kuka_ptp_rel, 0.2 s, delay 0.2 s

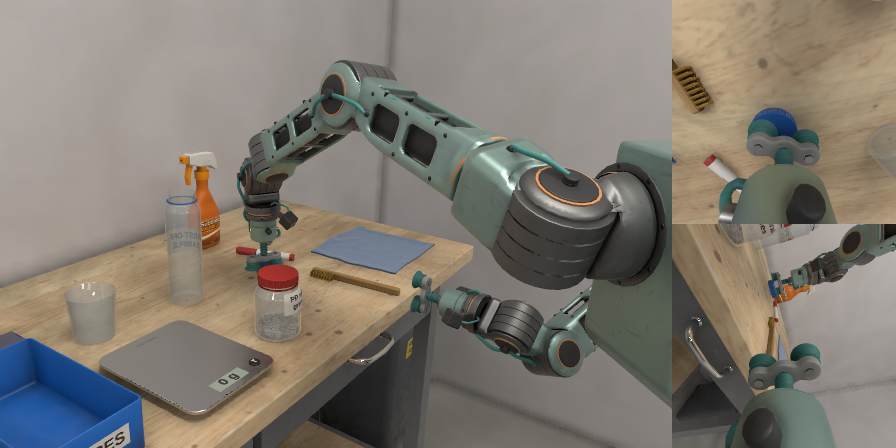R joints 61 -10 58 89 -69 52 -50, 461 238 958, 79 61 -2, 1 2 100, 40. L joints 111 20 -15 57 -14 -52 2, 647 495 940, 0 -2 -100, -26 97 -2, 0. Torso joints 719. Camera -448 586 1412, 92 -20 -33, -20 -98 4

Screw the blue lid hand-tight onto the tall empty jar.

R: PTP_REL {A1 0.01, A2 0.02, A3 0.04, A4 -0.03, A5 0.13, A6 0.00, A7 0.11}
L: PTP_REL {A1 6.03, A2 0.58, A3 1.42, A4 0.72, A5 7.19, A6 -4.97, A7 11.33}
